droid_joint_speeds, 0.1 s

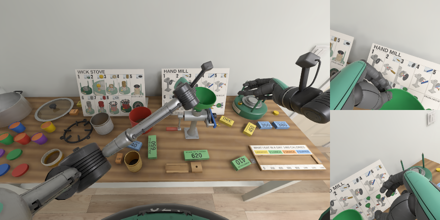R joints -26 66 24 134 37 -48 107, 468 -300 360, 57 59 -57, 71 -70 -1, 36, tips 15 21 124, 24 72 126, 6 72 125, -10 40 66, -21 39 60. L joints 40 2 -55 95 -11 -75 110, 546 -126 303, 46 -60 -66, -82 -57 -5, 0, tips 16 -40 124, 20 -53 126, 4 -53 125, -12 -48 121, -27 -49 110. Torso joints 448. Base. Head 0 46. Camera 81 0 649, 70 0 -72, 0 -100 0

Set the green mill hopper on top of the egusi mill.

[0.00, 0.00, 0.00, 0.00, 0.00, 0.00, 0.00, 0.63, 0.000, 0.000, 0.000, 0.000, 0.000, 0.000, 0.000, 0.000, 0.000, 0.000, 0.000, 0.000, 0.000, 0.000, 0.000, -0.03, 0.00, 0.00, -0.04, 0.00, 0.03, 0.00, 1.00, 0.000, 0.000, 0.000, 0.000, 0.000, 0.000, 0.000, 0.000, 0.000, 0.000, 0.000, 0.000, 0.000, 0.000, 0.000, 0.000, 0.000, 0.000, 0.00, 0.00, 0.00]
